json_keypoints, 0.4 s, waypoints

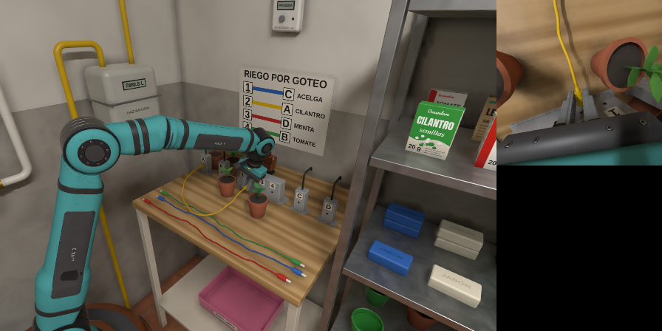R 772 -127 52, -2 26 -96, -6 96 26, 14. Camera 23 -747 654, 69 56 -46, 64 -77 2
{"arm": {"points": [774.3, -158.6, 167.8, 772.9, -143.1, 47.6, 770.7, -110.7, 56.5]}}

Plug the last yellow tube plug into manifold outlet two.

{"arm": {"points": [785.4, -162.0, 168.0, 779.3, -140.7, 49.7, 778.0, -121.2, 55.0]}}
